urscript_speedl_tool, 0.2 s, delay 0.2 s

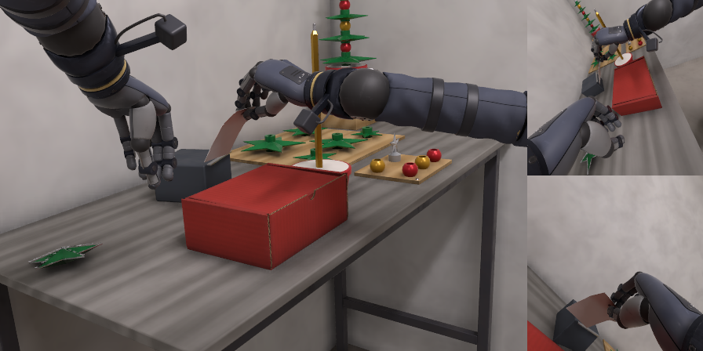R -38 166 965, -53 58 61, -57 -78 24, 0, tips 15 41 124, 21 53 125, 5 51 125, -12 47 121, -27 51 109. L -144 195 710, 7 100 -1, -24 0 -97, 14, tips 15 -33 124, 21 -61 125, 4 -61 125, -12 -62 121, -28 -64 110. Base. Camera 1148, -2 28 96, 100 6 0

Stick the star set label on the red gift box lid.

speedl(in_tool([0.080, -0.094, -0.150, 0.01, -0.21, 0.09]), a=5) # right
rq_move(255) # right
set_thumb([0.000, 0.000, 0.000]) # right
set_index([0.000, 0.000, 0.000]) # right
set_middle([0.000, 0.000, 0.000]) # right
set_ring([0.000, 0.000, 0.000]) # right
set_little([0.000, 0.000, 0.000]) # right
speedl(in_tool([0.000, 0.000, 0.000, 0.00, 0.00, 0.00]), a=5) # left
rq_move(219) # left
set_thumb([0.000, 0.000, 0.000]) # left
set_index([0.000, 0.000, 0.000]) # left
set_middle([0.000, 0.000, 0.000]) # left
set_ring([0.000, 0.000, 0.000]) # left
set_little([0.000, 0.000, 0.000]) # left
set_base([0.000, 0.000, 0.00])
